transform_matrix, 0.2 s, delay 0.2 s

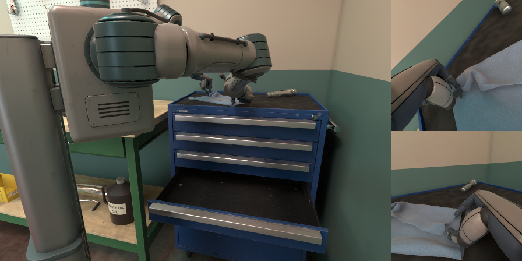R 653 273 411, 17 72 -67, 97 2 26, 14, tips 15 25 122, 15 71 122, 6 37 87, -9 31 78, -18 32 70. L 648 539 406, 20 4 -98, -94 -28 -20, 0, tips 16 -44 120, 17 -59 122, 7 -33 70, -8 -29 64, -17 -31 57. Camera -15 -597 606, 43 85 -30, 89 -46 -2
right matrix: -0.200 0.965 0.168 0.653 0.690 0.017 0.724 0.273 0.696 0.261 -0.669 0.411; gripper: 0.014; thumb: 0.015 0.025 0.122; index: 0.015 0.071 0.122; middle: 0.006 0.037 0.087; ring: -0.009 0.031 0.078; little: -0.018 0.032 0.070
left matrix: 0.284 -0.938 0.197 0.648 -0.959 -0.281 0.043 0.539 0.015 -0.201 -0.980 0.406; gripper: 0.000; thumb: 0.016 -0.044 0.120; index: 0.017 -0.059 0.122; middle: 0.007 -0.033 0.070; ring: -0.008 -0.029 0.064; little: -0.017 -0.031 0.057

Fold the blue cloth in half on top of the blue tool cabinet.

right matrix: -0.201 0.965 0.168 0.653 0.690 0.017 0.724 0.273 0.695 0.261 -0.669 0.409; gripper: 0.013; index: 0.015 0.072 0.122; ring: -0.009 0.031 0.077
left matrix: 0.284 -0.938 0.197 0.648 -0.959 -0.281 0.043 0.539 0.016 -0.201 -0.979 0.404; thumb: 0.019 -0.069 0.106; index: 0.022 -0.030 0.108; middle: 0.007 -0.032 0.070; ring: -0.009 -0.029 0.063; little: -0.016 -0.031 0.058
